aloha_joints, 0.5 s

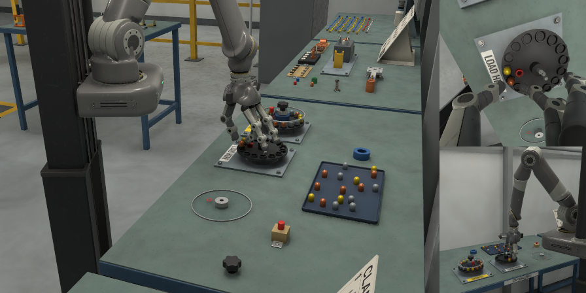R joints -53 33 -40 139 49 26 -2, 407 83 82, 4 -3 -100, 77 -64 5, 27, tips 0 -27 175, 30 106 170, 0 24 177, -30 105 171. Torso joints 873. Base. Camera 316 -1314 666, 1 91 -41, 100 -2 0
[-0.921, 0.584, -0.699, 2.417, 0.861, 0.452, -0.042, 0.18, 0.000, -0.027, 0.175, 0.030, 0.106, 0.170, 0.000, 0.024, 0.177, -0.030, 0.105, 0.171, 0.873, 0.000, 0.000, 0.000]

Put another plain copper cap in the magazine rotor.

[-0.832, 0.622, -0.826, 2.245, 0.665, 0.655, -0.074, 0.20, 0.000, -0.028, 0.175, 0.030, 0.124, 0.158, 0.000, 0.026, 0.178, -0.030, 0.125, 0.157, 0.873, 0.000, 0.000, 0.000]
